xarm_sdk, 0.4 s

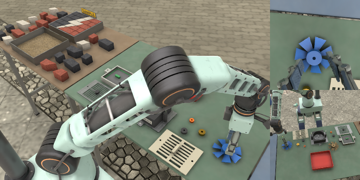R 492 -295 64, 0 1 -100, -93 -36 0, 56. Base. Camera -88 -404 812, 52 52 -68, 67 -74 -6
arm.set_servo_cartesian([491.6, -294.8, 63.6, -180.0, 0.5, -69.1])
arm.set_gripper_position(347)
base.move(0.0, 0.0, 0.0)

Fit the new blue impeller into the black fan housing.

arm.set_servo_cartesian([493.6, -290.7, 37.8, -180.3, 0.4, -69.1])
base.move(0.0, -0.1, 0.0)
